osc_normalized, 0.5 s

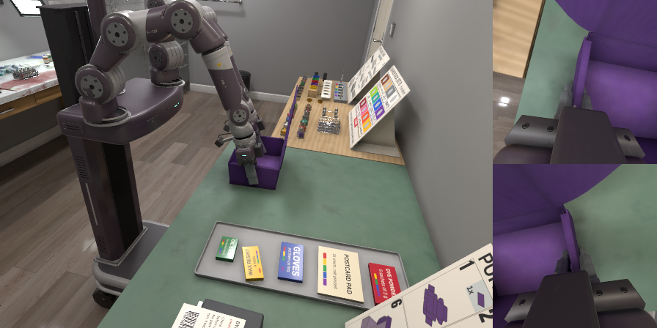R 494 -104 32, 26 2 -96, 7 -100 -1, 21. L 474 112 23, 45 3 -89, 8 -100 0, 13. Base. Camera 662 -918 574, -20 84 -51, 96 26 5

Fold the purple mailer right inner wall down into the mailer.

[0.015, 0.012, -0.029, 0.033, -0.326, 0.004, 0.61, -0.002, -0.001, 0.001, 0.000, 0.000, 0.000, 1.00, 0.000, 0.000, 0.000]
